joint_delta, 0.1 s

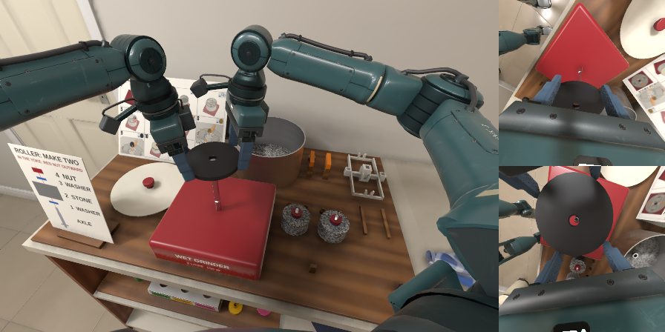R joints 85 48 -74 100 93 -95 -28, 476 -201 1114, 3 15 -99, 98 -19 0, 75. L joints 99 -1 -95 64 106 -82 -35, 496 -92 1114, -3 -15 -99, 99 -16 -1, 75. Torso joints 495. Base. Camera 104 -38 1431, 67 -34 -66, -46 -89 0

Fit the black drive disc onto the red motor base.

R485496498501493520499498 L486502499509493519500497 B500500500
